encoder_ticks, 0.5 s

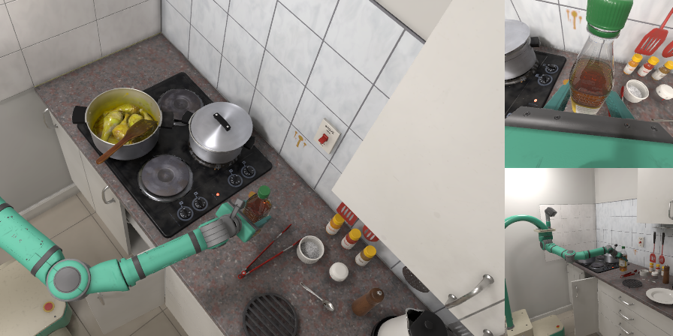R joints 82 79 -78 70 97 -46 -26, 746 -527 1044, 81 7 -58, 9 -100 0, 72. Camera 113 -887 2394, 45 31 -84, 74 -65 16
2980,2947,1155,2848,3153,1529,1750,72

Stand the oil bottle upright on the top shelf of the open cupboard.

3094,2959,1148,3038,3156,1506,1796,65
